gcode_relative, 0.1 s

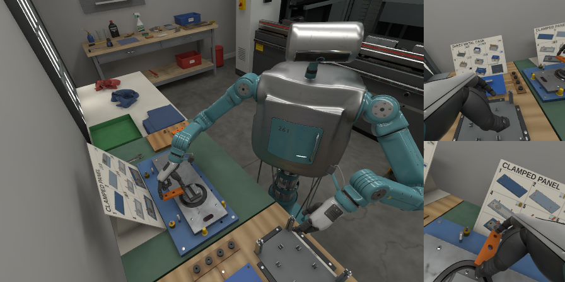R 503 -379 87, 19 30 -93, 82 -57 -1, 56, tips 15 -2 125, 14 94 126, 6 45 63. L 441 114 172, -10 -49 -87, -98 19 1, 37, tips 15 -11 124, 15 -82 126, 6 -44 74. Base. Camera 868 83 828, -64 -42 -65, -50 86 -7

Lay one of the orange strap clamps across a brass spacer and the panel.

T1 G91 G1 X8.3 Y9.5 Z-2.4 A0.2 B-0.2 C1.1 S40.9
T2 G91 G1 X0.0 Y0.0 Z0.0 A0.0 B0.0 C0.0 S37.3
